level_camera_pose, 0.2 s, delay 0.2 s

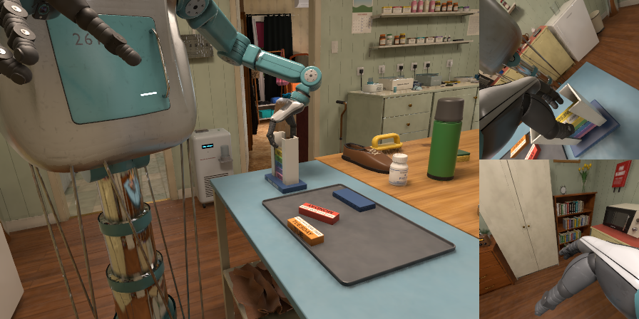R -140 -15 292, 65 71 -26, -38 0 -93, 96, tips 15 -12 123, 21 106 124, 4 106 125. L 129 264 996, 3 100 0, 95 -3 31, 46, tips 15 -16 125, 21 -77 126, 4 -77 125. Base. Camera 416, -2 30 95, 100 7 0
R465496323565571474462500407096t500500500i500500500m500500500 L532566499503600500595497531046t500500500i500500500m500500500 B500500500

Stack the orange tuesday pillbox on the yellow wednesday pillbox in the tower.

L532552492502600500595498532046
